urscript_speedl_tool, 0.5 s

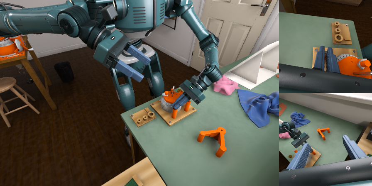R 1 202 342, 81 55 -21, -25 0 -97, 80. L 153 473 451, -72 64 -27, -36 0 93, 6. Base. Camera 570, -2 65 76, 100 3 0

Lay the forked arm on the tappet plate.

speedl(in_tool([0.000, 0.000, 0.000, 0.00, 0.00, 0.00]), a=5) # right
rq_move(70) # right
speedl(in_tool([0.000, 0.000, -0.005, 0.00, 0.00, 0.00]), a=5) # left
rq_move(194) # left
set_base([0.000, 0.000, 0.000])
